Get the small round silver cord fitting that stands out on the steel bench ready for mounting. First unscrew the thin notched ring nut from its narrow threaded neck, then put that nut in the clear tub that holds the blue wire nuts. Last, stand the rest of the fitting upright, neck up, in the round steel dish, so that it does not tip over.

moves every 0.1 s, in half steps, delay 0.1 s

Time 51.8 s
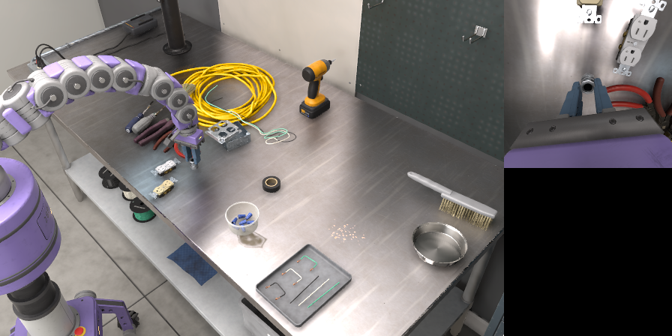C542 R435788581500600500407500538026e398682559

R498506498498392498500
R498506498498392498500
R498506498500392498500
R498506496500392500500
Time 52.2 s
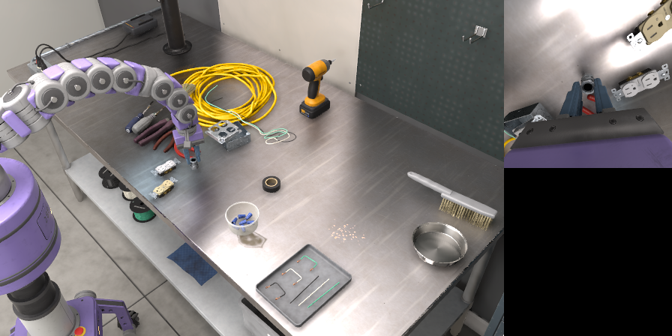C542 R435788581500600500408500460026e398683558

R498506496500392500500
R496506498500392498500
R496504498500396498500
R496502498500420500500
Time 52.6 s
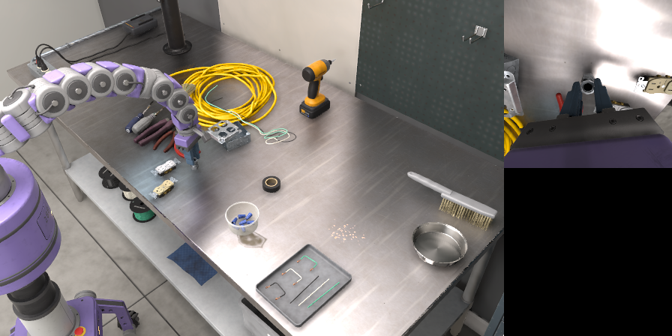C542 R435788581500600500464500407026e398684556

R498498496500448500500
R496496496500474500500
R496496498500490500500
R498498498
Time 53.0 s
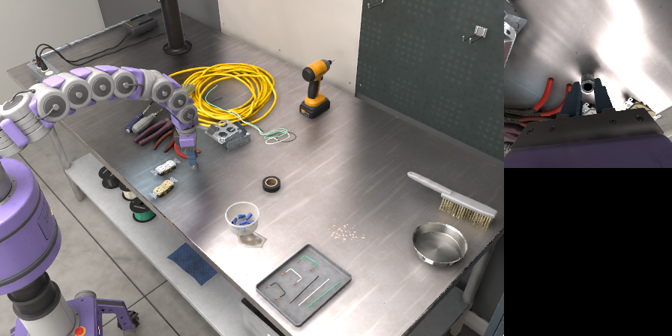C542 R435787581500600500505500400026e397685555

hold
hold
hold
R498496498500500500511
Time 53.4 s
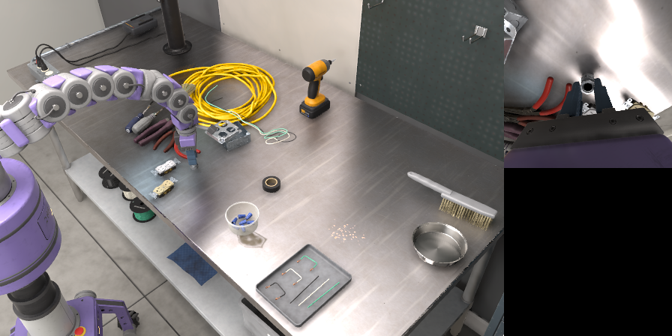C542 R435788581500600500506500400026e397685554

hold
hold
hold
R498498498500514500500
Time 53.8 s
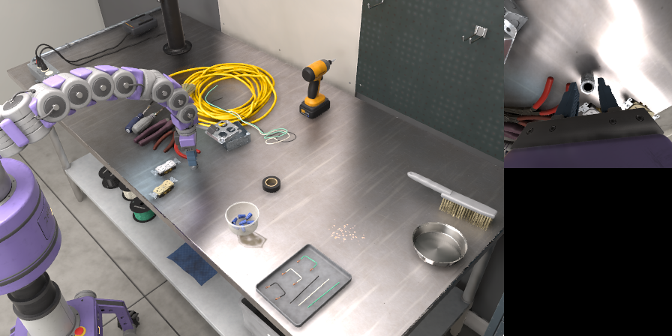C542 R435787581500600500506500400037e397685554

R498498498500540500500
R500496498502570500500
R498496496502594500500
R498496496500608500500
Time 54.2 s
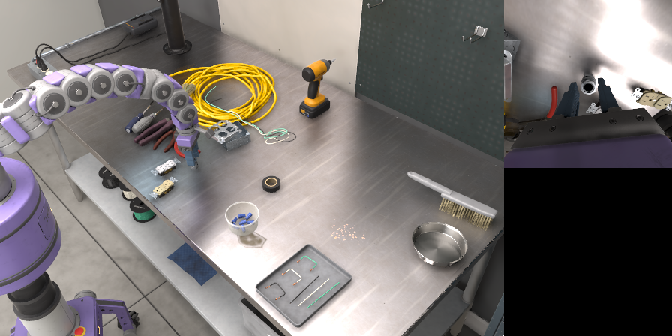C542 R435788581500600501469501405037e397684556

R500494500500610500500
R500496500500612500500
R498496496500612500500
R498496496500612500500
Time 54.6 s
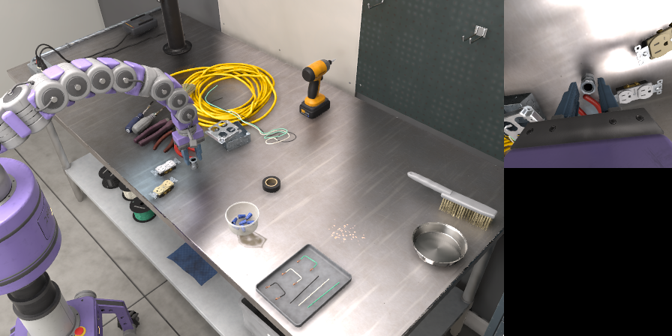C542 R435788581500600500409500459037e398682558

R500496498502612500500
R500496500502612500500
R500496498500612500500
R498496496500612500500
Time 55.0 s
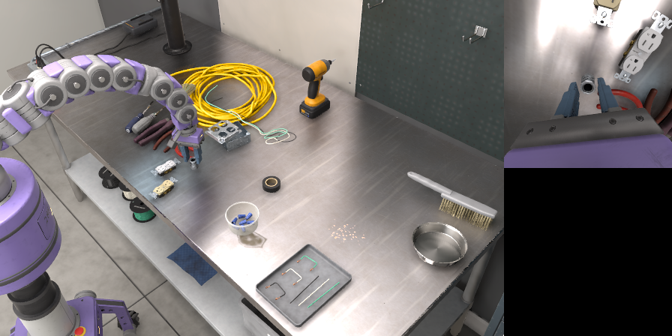C542 R435788581500600500405500530037e398681559

R498496498502612500500
R498496498502610500500
R498496498500612502500
R500496496500614502500
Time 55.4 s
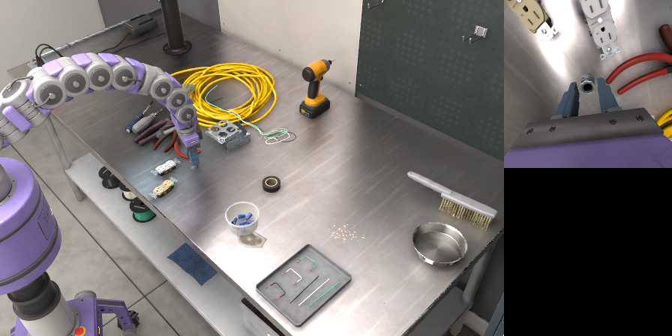C542 R435787581501600500457500590037e398681560

R500496498502610500500
R500496498502612498500
R498496498500612500500
R498498498500610500500
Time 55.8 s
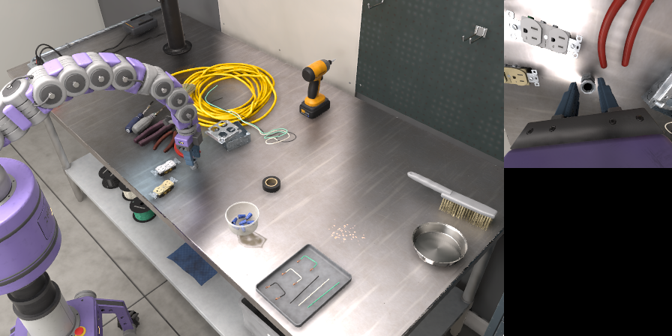C542 R435787581500600500549500587037e398681560

R498498498502612500500
R498496498502612500500
R498496498502612500500
R500496498500610500500
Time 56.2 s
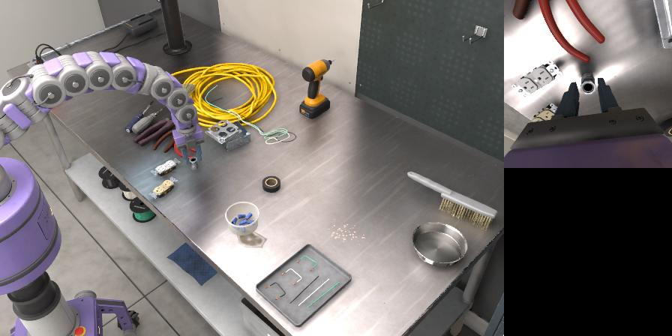C542 R435787581500600500595500532037e398681560

R500496496500610500500
R498496498502602500500
R498496498502584500500
R498496498500556500500
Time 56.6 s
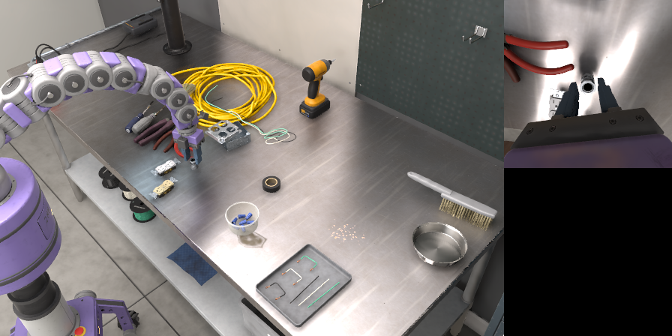C542 R435787581500600500586500448037e398681560

R498498498500526500500
hold
hold
R500496498500498500464
hold
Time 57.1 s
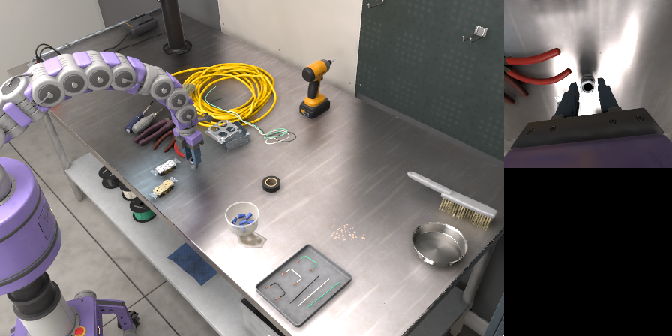C542 R435787581500600500575500433037e398681560

R498496498500500500500
hold
hold
hold
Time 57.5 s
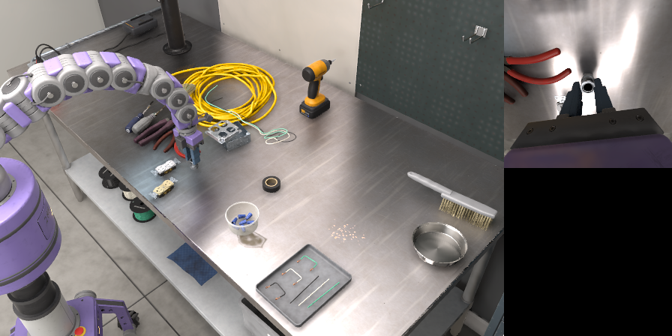C542 R435787581499600500575500434026e398681561

R500500496
R500504496
R498506498
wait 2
R498508498500478500500
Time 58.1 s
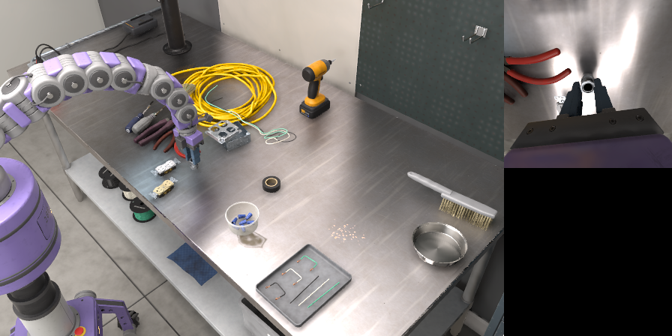C542 R435787581500600500575500434026e398681561

R498508498500452500500
R498506498500426500500
R498506498498404500500
R498506498498394500500
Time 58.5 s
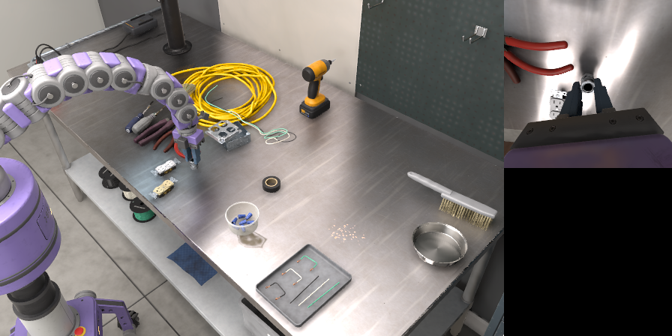C542 R435787581500600500592500461026e398681561

R498506498500394500500
R498506498500394500500
R498506498500392500500
R498506498500394498500
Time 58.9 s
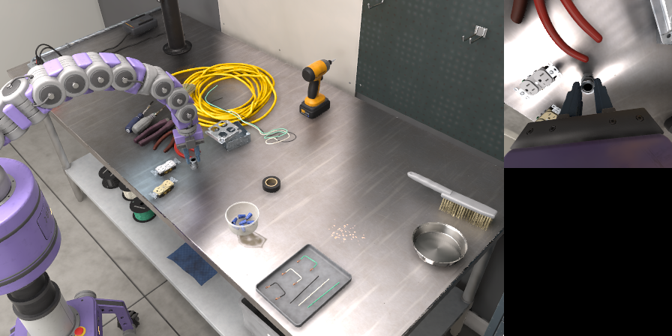C542 R435787581499600500593501537026e398681561

R498506498500394498500
R500506498498394500500
R500506498498392500500
R498506498500392500500
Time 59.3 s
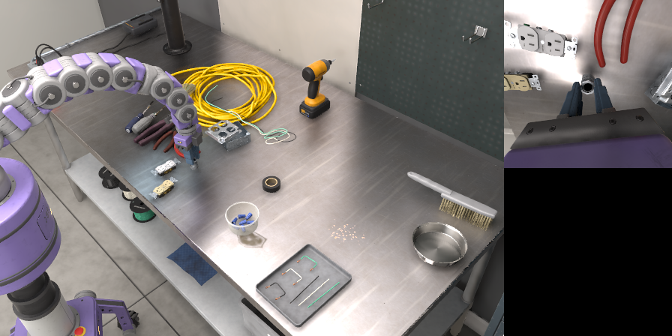C542 R435787581500600499539501592026e398681560

R498506496500394500500
R498506496498394500500
R498508496498394498500
R498508498500394498500
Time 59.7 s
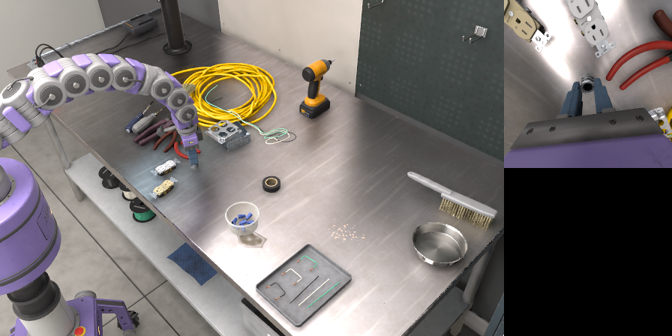C542 R435787581500600500462500592026e398681560

R498506498498394500500
R498506498498390500500
R498506496500392500500
R496506496500392500500
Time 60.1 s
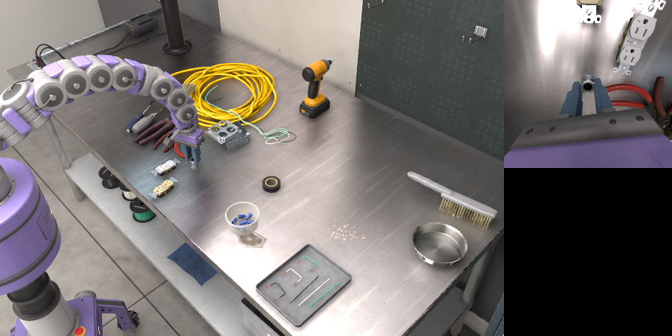C542 R435787581500600500408500538026e398682559

R498506496498394500500
R498506498498392498500
R496506498500392498500
R496506496500392500500
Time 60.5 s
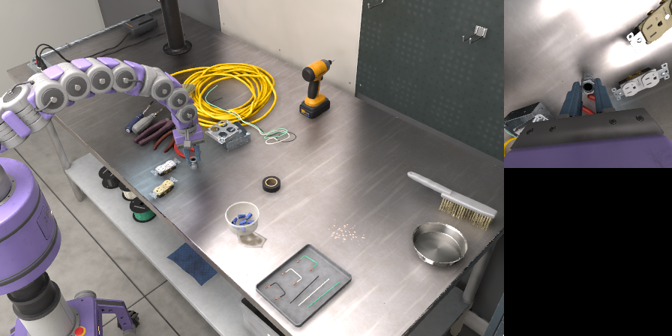C542 R435787581500600500408500461026e398682558

R498506496498392500500
R498506496498394500500
R496506496500398500500e500526476
R496502496500420500500
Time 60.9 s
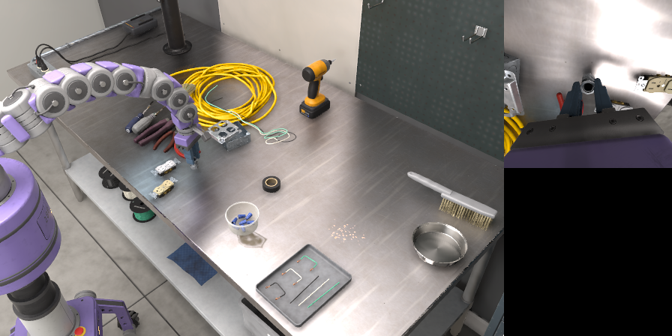C542 R435787581500600500455500411026e398684556

R496498496500444500500
R498490498500458500500
R498484498502464500500
R496488496500476500500
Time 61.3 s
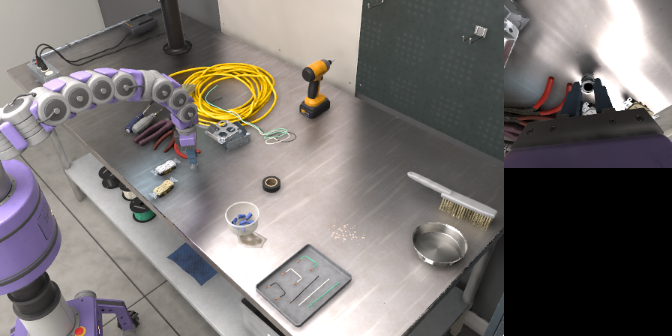C542 R435787581500600500510500400026e397686553

R496494496
hold
hold
R498474498
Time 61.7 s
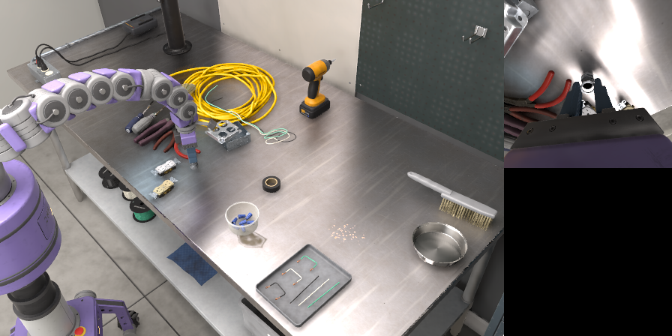C542 R435785581500600500520500402026e397686552

R500452494502502500500
R512446470500508496500
R529456444498516492500
R543474420498524490500
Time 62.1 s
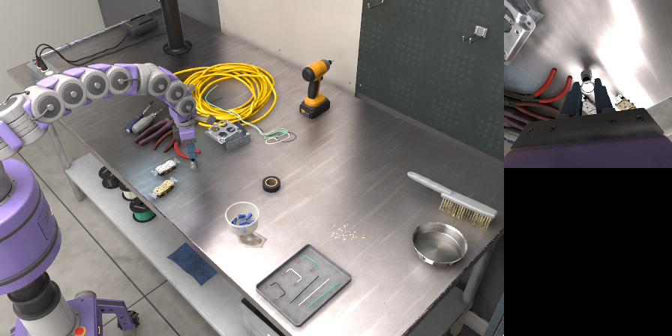C542 R435779580500600500519500402026e395680551

R549490407498528486500
R553494399498530484500
R553494397496532484500
R551496397496532484500
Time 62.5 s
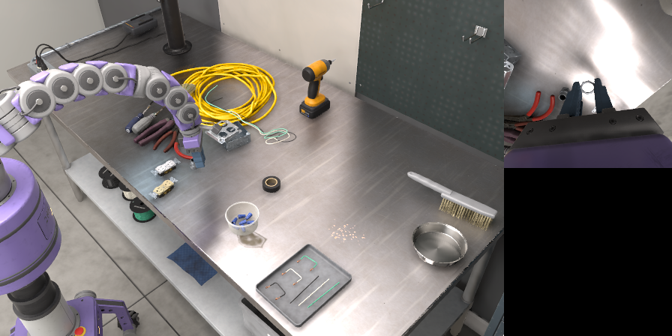C542 R446775560510599497497498400026e397675543

R553498395496532484500
R551498397496530484500
R553496397496530482500
R553496397496530482500
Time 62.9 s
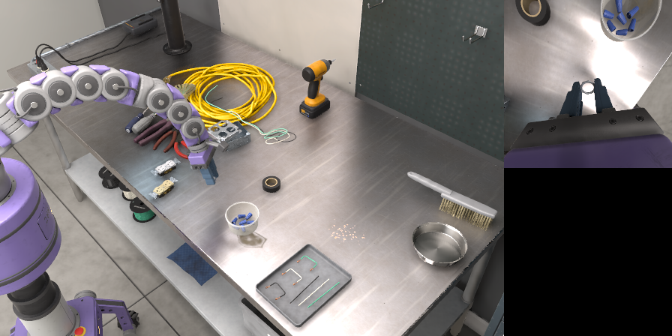C542 R458775538519598491474496403026e401674533

R551496397498530484500
R549496405498530484500
R545494415498526486500
R533494438498518488500
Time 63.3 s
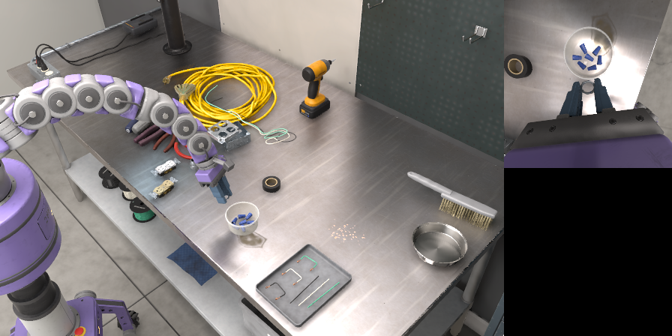C542 R468775517527595484453498412026e405676521

R520496458498512492500
R508496480498506496500
hold
hold
